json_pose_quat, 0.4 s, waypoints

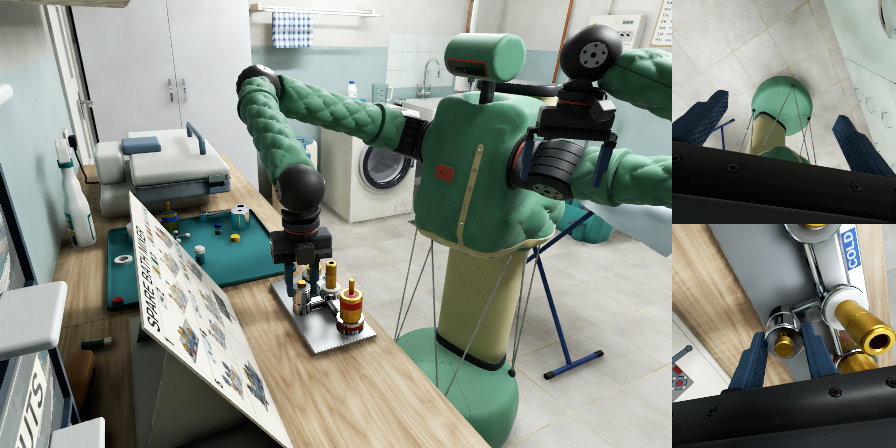R 782 60 924, 0 0 -100, -89 46 0, 36. L 416 361 1157, -1 0 -100, 50 -86 0, 110. Base. Camera 1226 622 1384, -63 -66 -41, -73 68 2
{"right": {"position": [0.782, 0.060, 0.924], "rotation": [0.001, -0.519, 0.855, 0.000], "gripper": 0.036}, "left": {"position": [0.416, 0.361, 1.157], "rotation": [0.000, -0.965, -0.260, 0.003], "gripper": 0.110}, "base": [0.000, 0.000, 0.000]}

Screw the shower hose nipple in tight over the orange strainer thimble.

{"right": {"position": [0.783, 0.060, 0.924], "rotation": [0.000, -0.113, 0.994, -0.001], "gripper": 0.026}, "left": {"rotation": [0.001, -0.966, -0.260, 0.003]}}
